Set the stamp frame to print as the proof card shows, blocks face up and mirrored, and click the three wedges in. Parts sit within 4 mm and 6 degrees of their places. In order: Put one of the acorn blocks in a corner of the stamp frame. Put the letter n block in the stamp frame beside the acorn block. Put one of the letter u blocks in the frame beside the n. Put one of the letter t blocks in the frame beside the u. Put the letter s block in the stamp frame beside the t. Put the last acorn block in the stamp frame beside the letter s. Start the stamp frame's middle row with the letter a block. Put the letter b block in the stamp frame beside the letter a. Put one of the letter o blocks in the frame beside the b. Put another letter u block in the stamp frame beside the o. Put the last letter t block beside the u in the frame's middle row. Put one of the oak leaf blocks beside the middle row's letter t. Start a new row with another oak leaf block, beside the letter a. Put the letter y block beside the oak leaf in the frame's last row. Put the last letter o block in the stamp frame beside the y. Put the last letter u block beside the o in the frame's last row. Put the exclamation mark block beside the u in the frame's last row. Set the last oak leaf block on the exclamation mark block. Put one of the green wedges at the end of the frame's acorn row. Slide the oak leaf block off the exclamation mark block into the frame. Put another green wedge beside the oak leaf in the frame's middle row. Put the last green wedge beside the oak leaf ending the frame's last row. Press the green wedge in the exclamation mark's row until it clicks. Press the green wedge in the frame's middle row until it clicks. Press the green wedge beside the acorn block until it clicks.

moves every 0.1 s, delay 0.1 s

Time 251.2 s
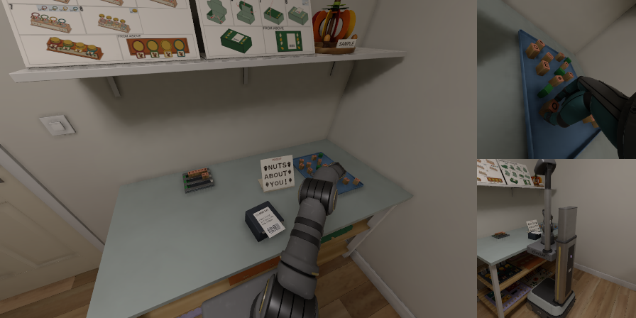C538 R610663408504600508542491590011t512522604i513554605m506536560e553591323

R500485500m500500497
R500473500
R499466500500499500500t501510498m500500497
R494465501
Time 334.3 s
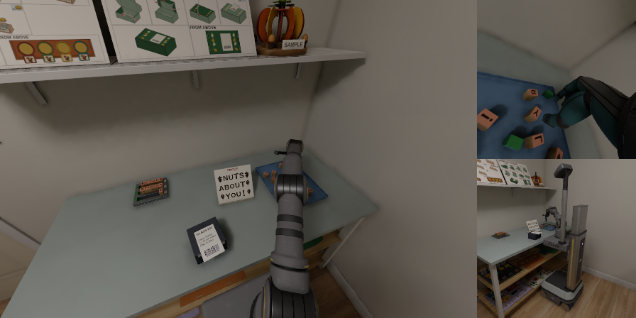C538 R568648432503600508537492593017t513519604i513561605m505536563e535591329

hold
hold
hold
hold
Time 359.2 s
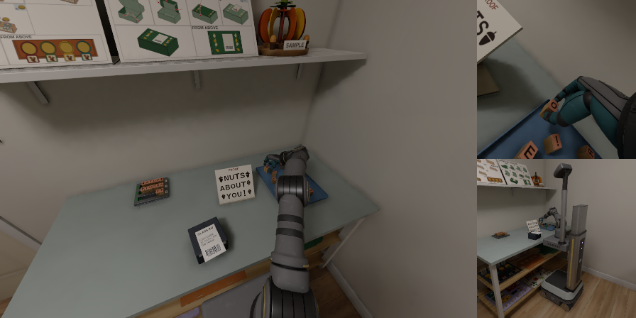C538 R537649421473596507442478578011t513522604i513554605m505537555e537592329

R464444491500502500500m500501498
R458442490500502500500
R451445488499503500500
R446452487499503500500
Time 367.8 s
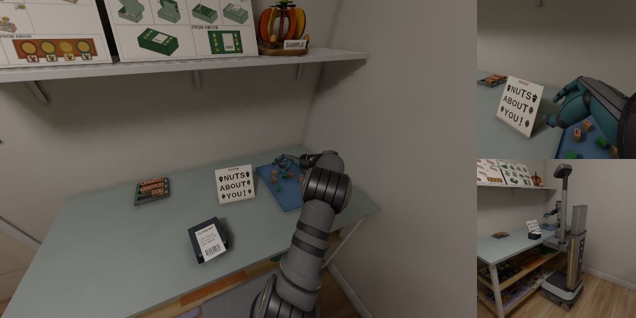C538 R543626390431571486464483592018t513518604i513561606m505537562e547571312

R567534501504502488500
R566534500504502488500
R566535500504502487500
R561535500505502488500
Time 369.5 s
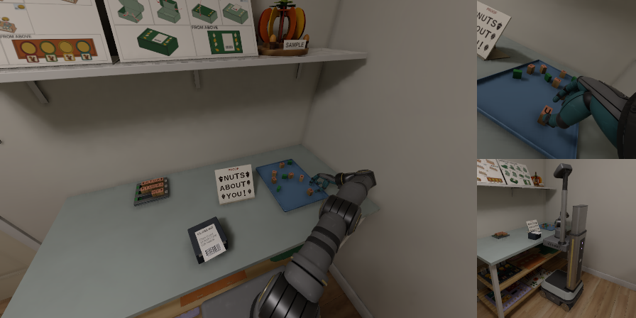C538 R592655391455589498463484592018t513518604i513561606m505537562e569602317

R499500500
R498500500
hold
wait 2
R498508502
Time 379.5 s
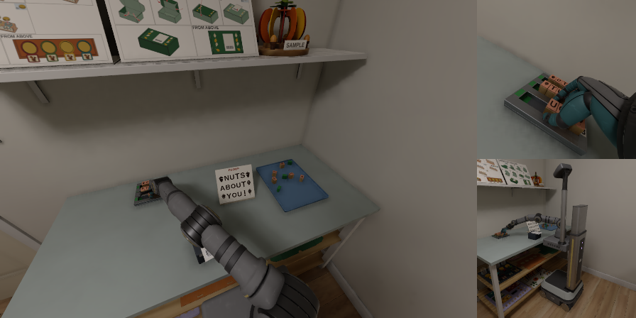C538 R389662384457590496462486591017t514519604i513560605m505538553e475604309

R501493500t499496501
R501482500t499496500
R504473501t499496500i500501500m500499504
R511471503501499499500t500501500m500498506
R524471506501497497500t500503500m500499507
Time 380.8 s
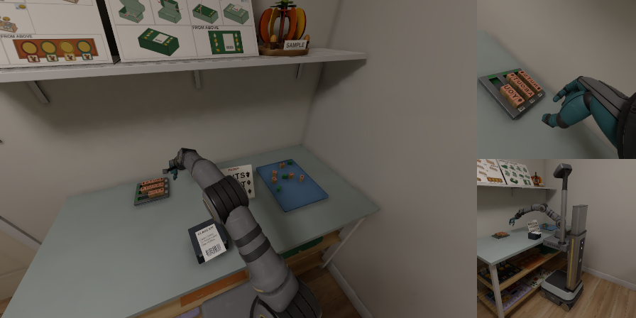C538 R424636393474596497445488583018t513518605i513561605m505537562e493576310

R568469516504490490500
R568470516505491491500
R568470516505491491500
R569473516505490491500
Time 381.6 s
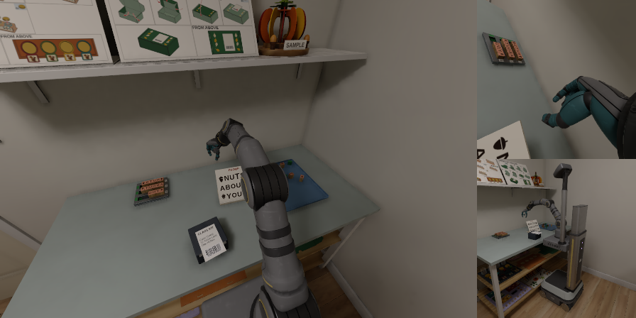C538 R472617405495600506425492566018t513518605i513560605m505537562e514567311

R574500516508489491500
R574502516508489492500
R573506517508489492500
R571514516508490493500
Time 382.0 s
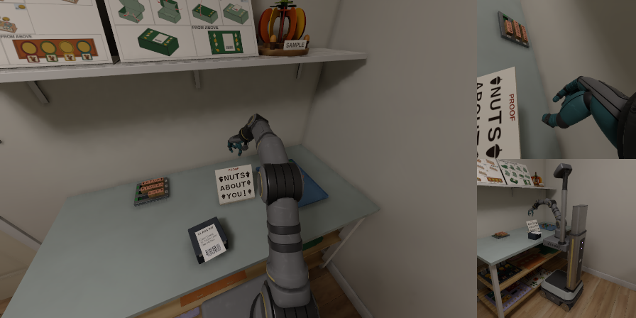C538 R494616410504599514417495556018t513518605i513560605m505537562e523568314

R568526515508490493500e523516514
R563537514508491494500
R558546513508491494500
R555551512507492495500
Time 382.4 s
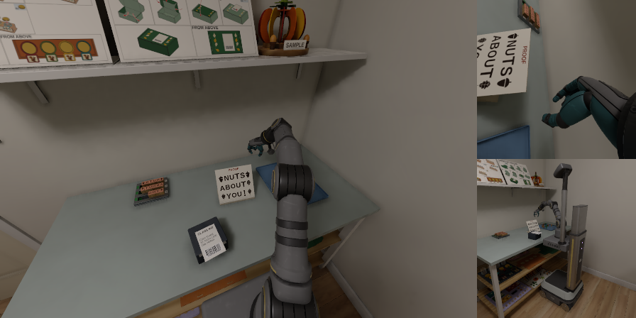C538 R519622416509596525411497545018t513518605i513560605m505537562e531573319

R553554511507492495500
R548554510507493496500
R542551509506493496500
R532543507505495497500
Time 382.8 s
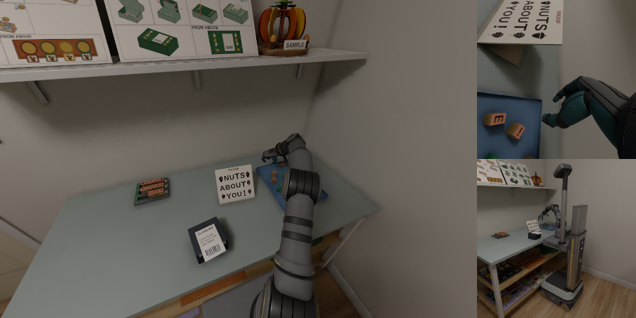C538 R540642421512593535406499534018t513518605i513560605m505537562e541583324

R523533505503496498500
R513521503
hold
R501502501501500500500
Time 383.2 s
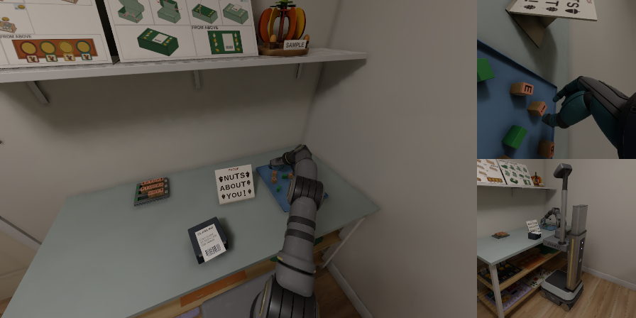C538 R549654423512591540404500529018t513518605i513560605m505537562e546593327

hold
hold
R500500500
R500504501
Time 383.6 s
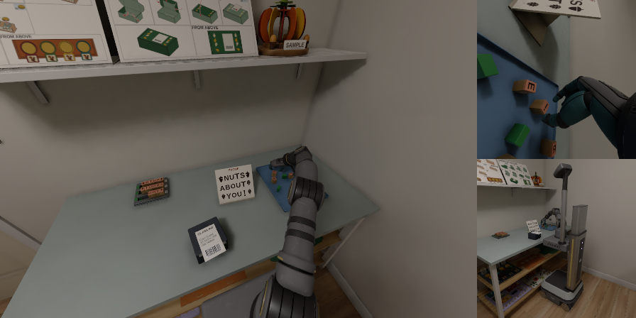C538 R550656424512591541404500529018t513518605i513560605m505537562e547594328

R498512503
R498517504
R498518503
R499513501t500505500i500496500
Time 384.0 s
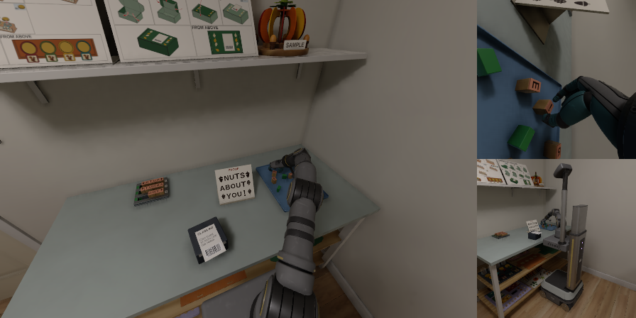C538 R550660425512591540404500529018t513518605i513560605m505537562e547596328

hold
Ri500496500
R500500500t500504500i500495500
Rt500502499i500498499
Rt500506498i501494498m500500498
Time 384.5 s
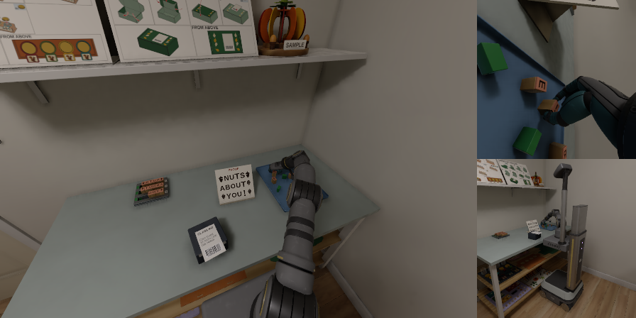C538 R549662425512591541404500529013t513522605i513557605m505537562e547598329

Rt500509497i501492497m500500497
Rt500509498i501492498
R500496500m500500497
R500490500m500500497
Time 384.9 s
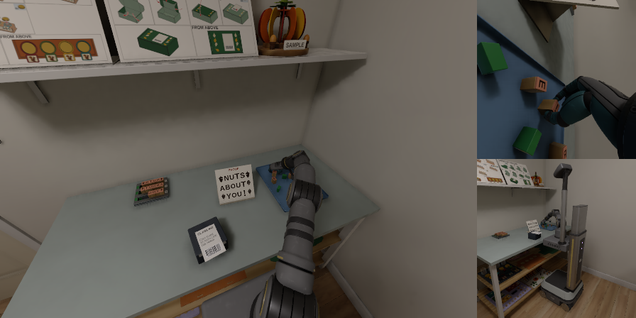C538 R549662425512591541404500529010t513523604i513556605m505537560e547598329

R500479500
R500469500m500500497
R496465500500501500500
R491468498500502500500
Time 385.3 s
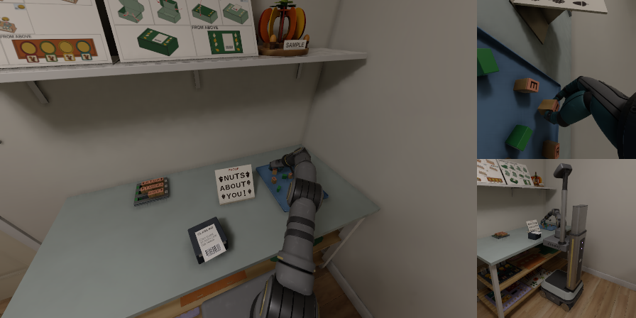C538 R550657425512591541404500529010t513524604i513556605m505537557e546595328

R480468496500505500500m500500498
R469463494500507500500
R457457493500510500500
R448455491499512500500m500501498
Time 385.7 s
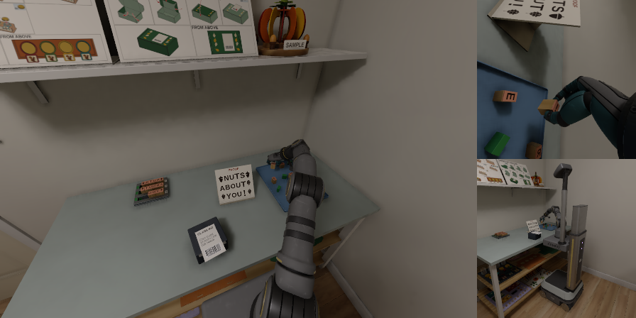C538 R546647424514591540405500533010t513524604i513556605m505537555e543586325

R444455490499513500500
R442455489500514500500
R440459489500514500500
R436466489500515500500
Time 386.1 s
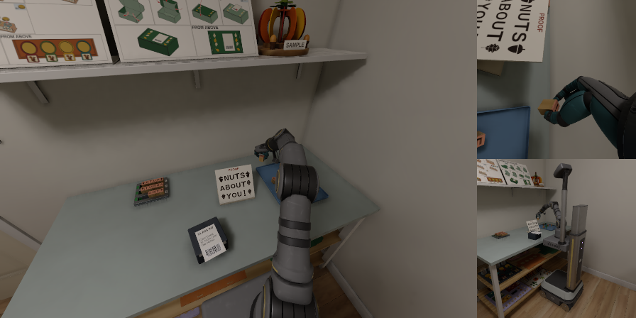C538 R528631421519591537411500546011t513524604i513556605m505538553e531571317

R433477488500516500500
R430489488500517500500
R428498487500517500500e453497484
R427504488500517500500
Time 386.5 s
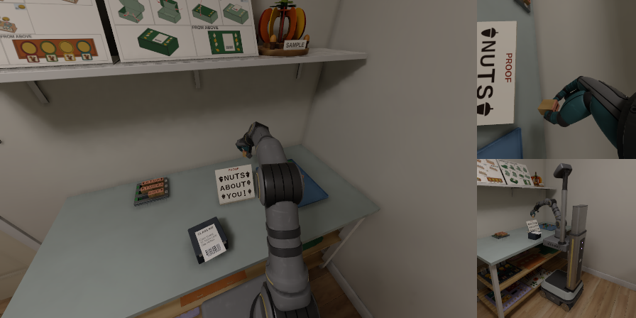C538 R503620416527591533422500563011t513524604i513556605m505538552e518565309

R427508487500517500500
R427510487500517500500
R429516487500517500500
R433525488500516500500
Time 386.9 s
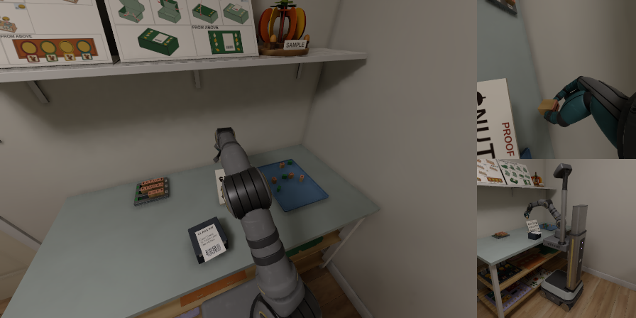C538 R482622412532591527435501576011t513524604i513556605m505538552e501567305

R438535489501515500500
R442543490501514500500
R447545491501513500500
R453543492500511501500
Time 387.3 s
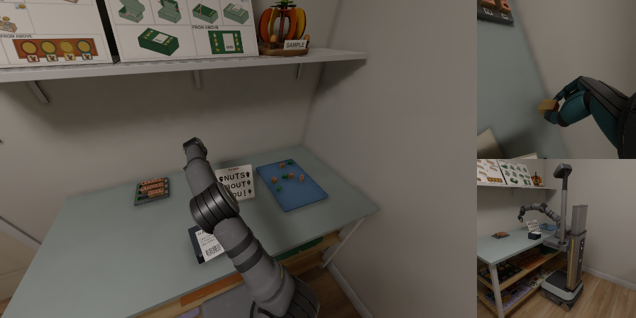C538 R459631407537591521450501587011t513524604i513556605m505538552e485579304

R463537493500509501500
R474528495500506501500t502508498
R485518497500504500500
hold
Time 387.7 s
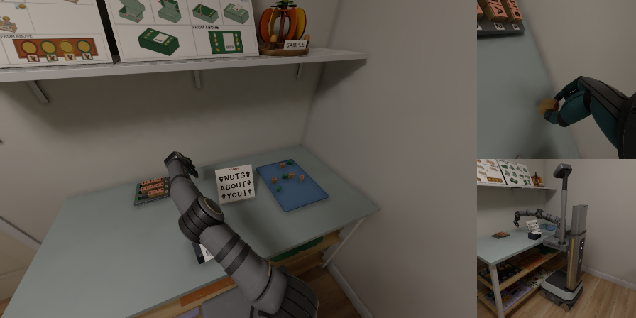C538 R442647403540591515463500593011t513524604i513556605m505538552e477594306

R499502500
R501500501500500501500
hold
hold
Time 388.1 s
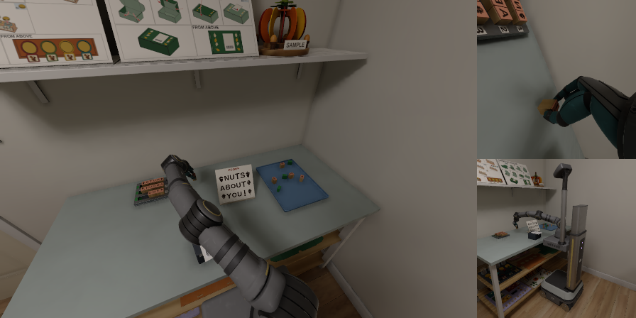C538 R440649403540590515464500593011t514524604i513556605m505538552e476596307

R501499500
hold
B500503500
B500512500
B501526500
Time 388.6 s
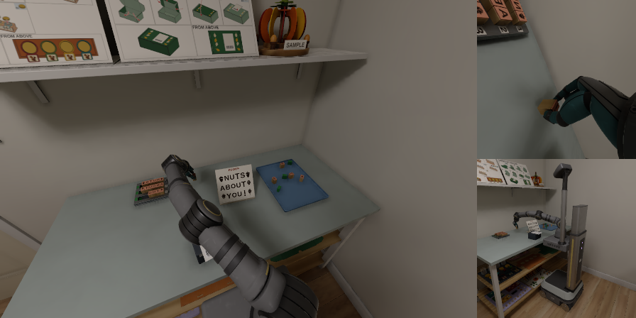C538 R440649403539591515464500593011t514524604i513556605m505538552e476596307

B501540500
B501552500
B501560501
Rt500508498 B501565501
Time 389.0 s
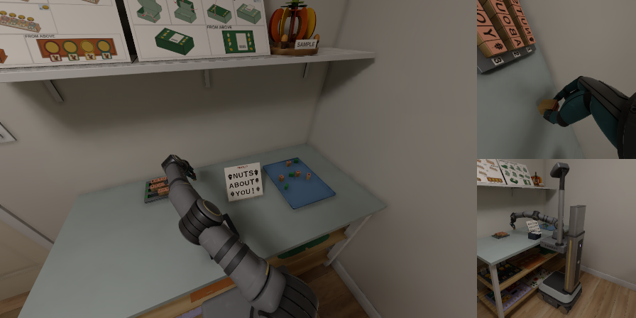C538 R440649403539591515464500593011t514524604i513556605m505538552e476596307

B501566500
B501565500
B501560500
B501553501
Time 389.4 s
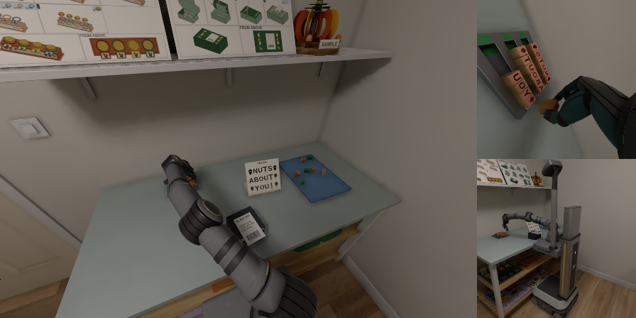C538 R440649403539591515464500593011t514524604i513556605m505538552e476596307

B501542500
B500529500
B500515500
hold
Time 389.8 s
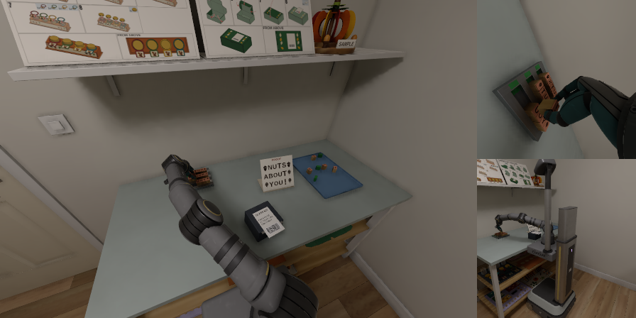C538 R441649403540591515464500593011t514524604i513556605m505538552e477596307

hold
hold
hold
hold
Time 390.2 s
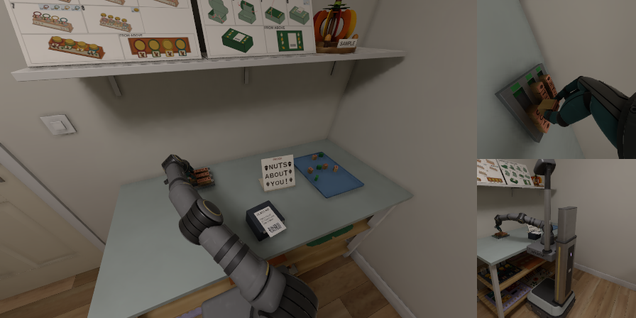C538 R440649403539591515464500593011t514524604i513556605m505538552e476596307

hold
R501503500
R501507500499499499500
hold
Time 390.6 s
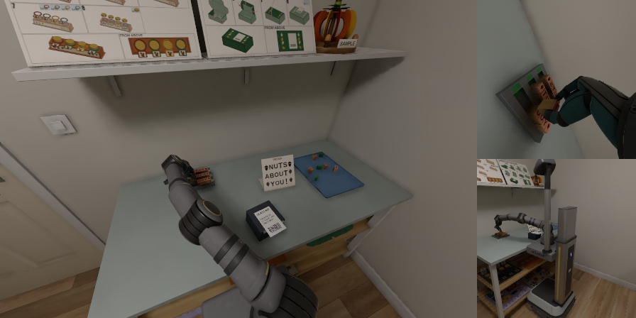C538 R440649403539591515464500593011t514524604i513556605m505538552e476596307

R500503501
hold
hold
R501500500
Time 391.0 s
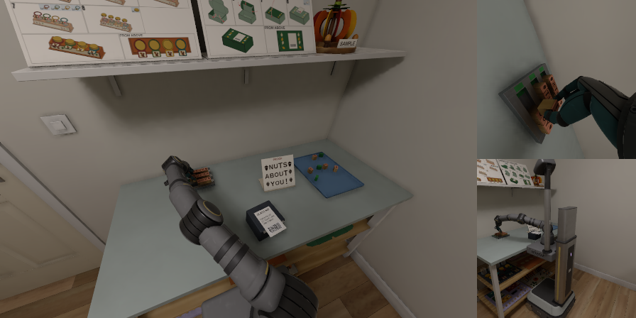C538 R440651403540590514464501593011t514524604i513556605m505538552e476597308

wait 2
R501508501
R501517501499499500500
R501522501
R501521500
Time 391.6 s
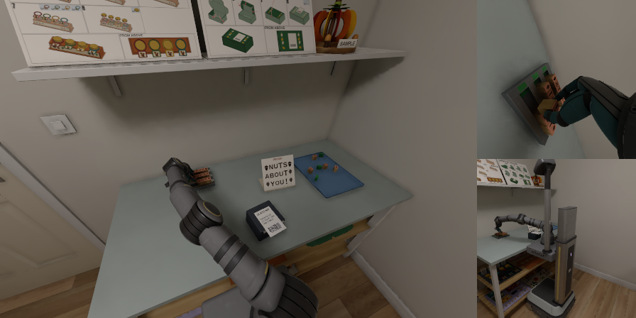C538 R440654403540590514463502593011t514524604i513556605m505538552e476598308

R501517500
R502514500
R503510501
R503507501
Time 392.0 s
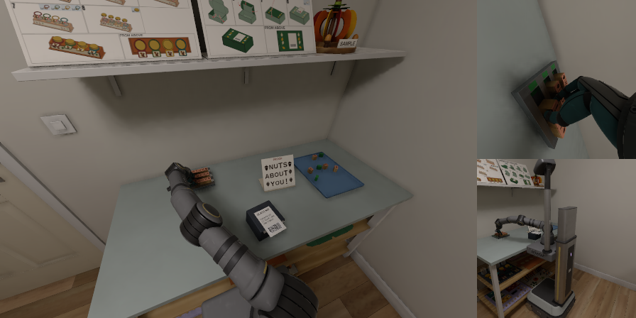C538 R440660403540590514463502593011t514524604i513556605m505538552e475601309

R502504501
hold
hold
hold
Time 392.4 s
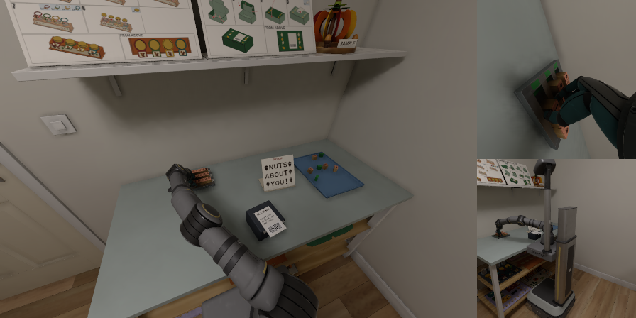C538 R441662404540590514463502593011t514524604i513556605m505538552e475602309

Rt499504499i500496499
Rt499500500i500499500
Rt500499500i500501500
Rt500498500i500502500
hold
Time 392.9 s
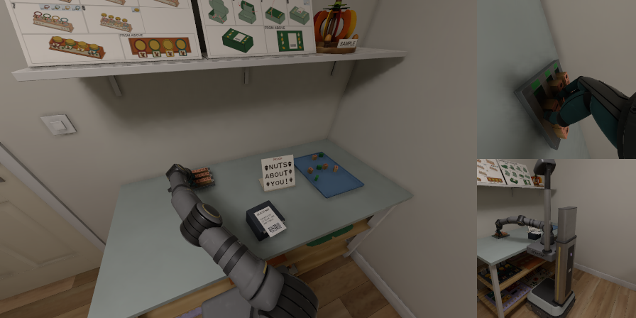C538 R441662404540590514463502593012t513522604i513557605m505538552e475602309

hold
R501493500
R501483500i500501500
R503453499500498500500t500498500i500502500
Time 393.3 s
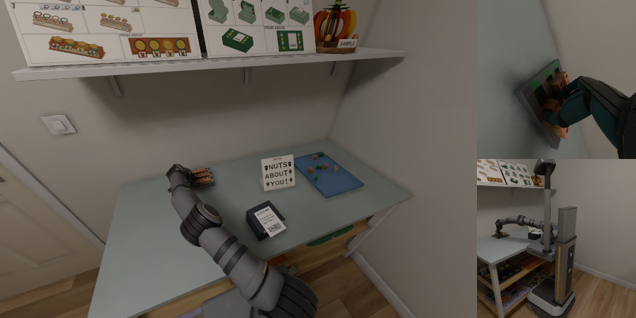C538 R441662404540590514463502593014t513521604i513558605m505538552e475602309

R507414498500493500500t500497500m500499504
R516397495501485501500m500500505
R525413492501476501500m500500506
R532445489501469501500m500500505
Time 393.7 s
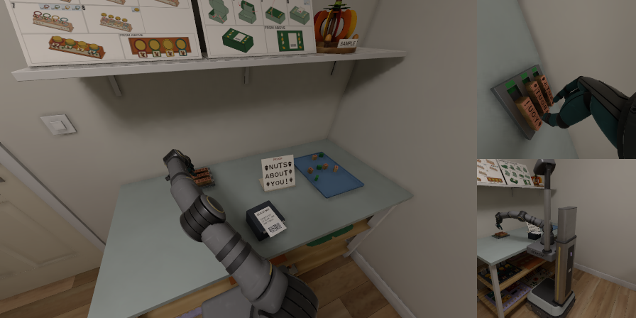C538 R442643403539590516459502591016t513520604i513559605m505537554e479588306

R535470487500465501500i500501500m500500504
R536484487501463501500m500499504
R536491487501463501500
R537494487501463501500
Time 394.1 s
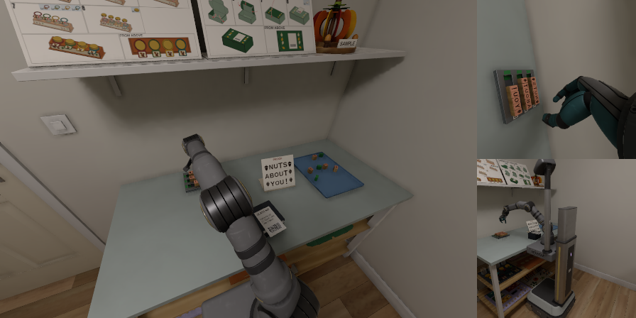C538 R454623400528591531425500566018t513518604i513560605m505537561e496567300

R537496488501463501500
R538497488500462502500e542492505
R537499489500462502500
R537499490499462503500
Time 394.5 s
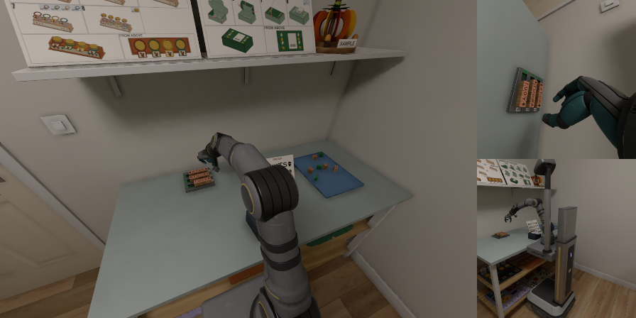C538 R466622395511590542404499528018t513518604i513561605m505536562e515560301

R537500490499462503500t499500500
R538500491499462503500
R538500491499462502500
R539501491498462502500
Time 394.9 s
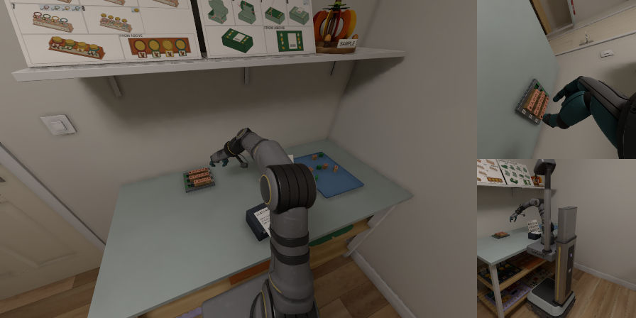C538 R478621392489590542402496483018t513518604i513561605m505536562e523561305

R538501490498462501500
R539501491498462501500
R538499491498462501500
R536495492497464501500
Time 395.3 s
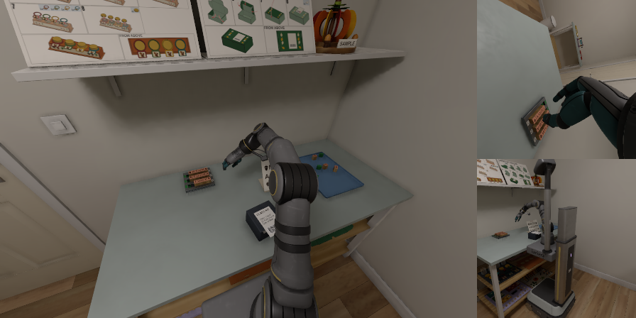C538 R490621388471590532419494442018t512518604i513561605m505536562e529568314

R533491492497467501500
R524492492496472500500e506537526
R516496493497479499500e514534521
R513495497499487499500e520530515
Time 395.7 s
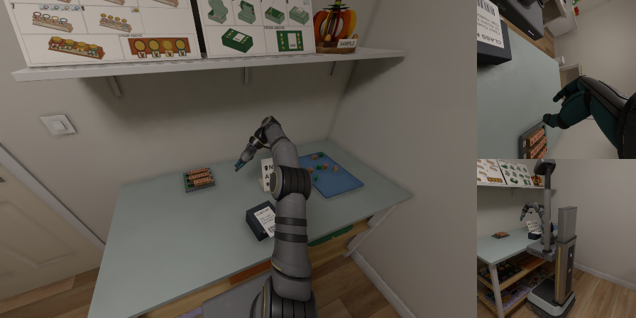C538 R500618385459590516449492414018t512518604i513561605m505536562e532580324

R511493500e517520508
R508493501
hold
hold
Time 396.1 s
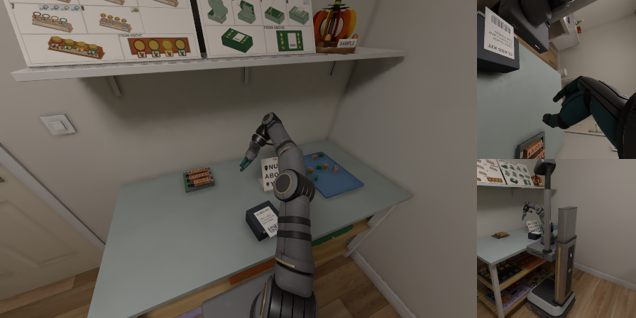C538 R504617384458590511459492409018t512518604i513561605m505536562e537587327

hold
hold
R499500500
R498501500
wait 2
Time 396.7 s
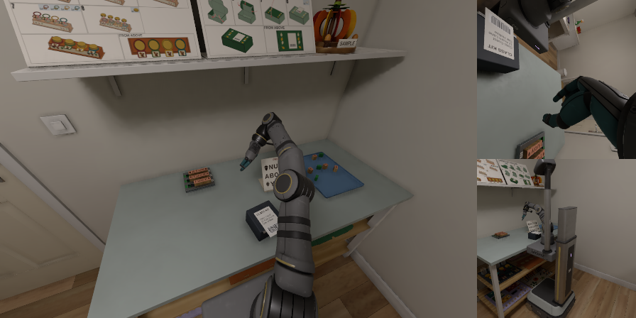C538 R504617384458590510459491409018t512518604i513561605m505536562e537588327

hold
R500500500
B500496500
B500490500
B500481500
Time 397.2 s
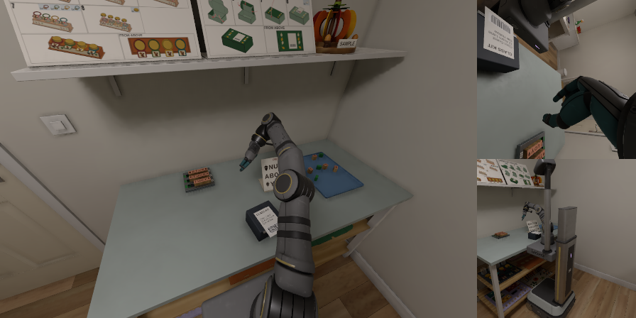C538 R504617384459590510459492409018t512518604i513561605m505536562e537588327

B500473500
B499466500
B499459500
B499453501
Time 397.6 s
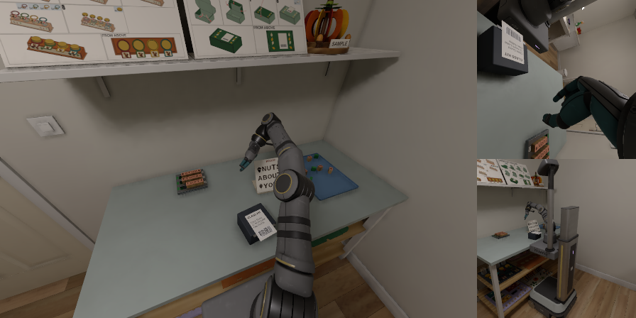C538 R504617384459590510459492409018t512518604i513561605m505536562e537588327

B500446501
B499441500
B499435500
B499432500
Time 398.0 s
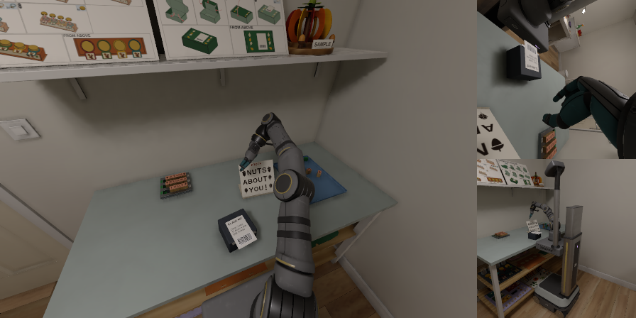C538 R504617384459590510459491409018t512518604i513561605m505536562e534588326

B500428501
B499426501
B499423501
B499423500
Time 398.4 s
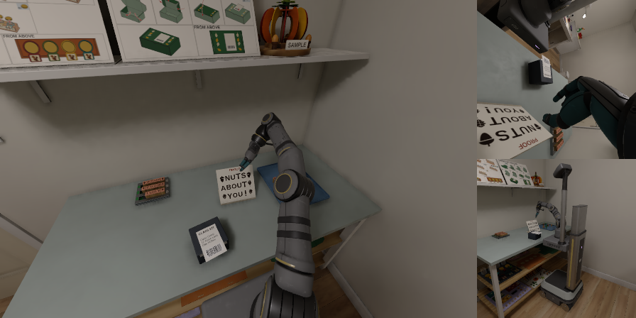C538 R504617384458590510459492409018t512518604i513561605m505536562e537588327

B499422500
B499423500
B499425501
B499427501
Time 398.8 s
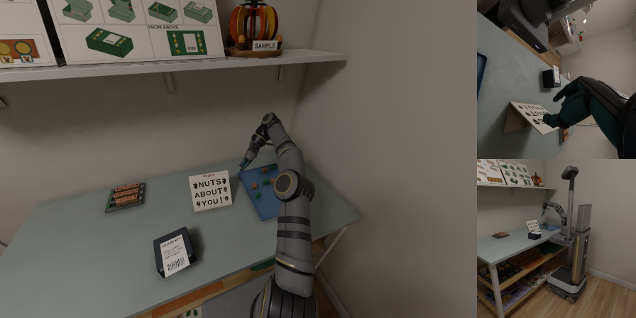C538 R503617384458590510459491409018t512518604i513561605m505536562e533588326

B499430500
B499434500
B499439500
B499444501
